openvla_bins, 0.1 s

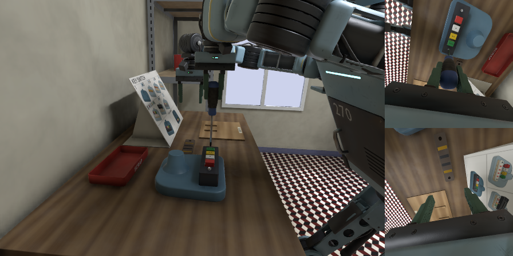R -6 -111 916, -1 95 31, -100 -4 9, 66. L 61 -97 688, -2 95 31, -100 -2 0, 29. Base. Camera 364, 2 -95 -31

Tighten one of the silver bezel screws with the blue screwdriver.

128 128 128 128 128 128 154 128 128 128 128 86 114 0 128 128 128
